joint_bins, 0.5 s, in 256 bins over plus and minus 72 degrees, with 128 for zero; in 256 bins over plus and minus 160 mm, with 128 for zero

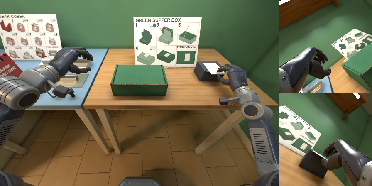R joints 86 43 -65 100 68 -16 -24, 582 -416 939, 88 0 -47, 47 0 88, 12, tips 16 37 122, 21 63 124, 4 65 124, -13 66 122, -28 68 109. L joints 76 67 -62 123 57 -39 21, 519 211 1036, 73 -30 -62, -57 23 -79, 27, tips 15 -26 125, 21 -68 125, 4 -68 125, -13 -69 121, -27 -71 109. Torso joints 406. Base. Head 0 45. Camera 114 0 1270, 71 0 -71, 0 -100 0

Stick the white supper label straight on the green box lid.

127 128 128 127 128 129 128 44 128 127 130 128 128 129 128 124 129 128 125 128 128 125 128 128 128 128 128 128 128 128 73 128 128 128 128 128 128 128 128 128 128 128 128 128 128 128 128 128 128 128 128 128
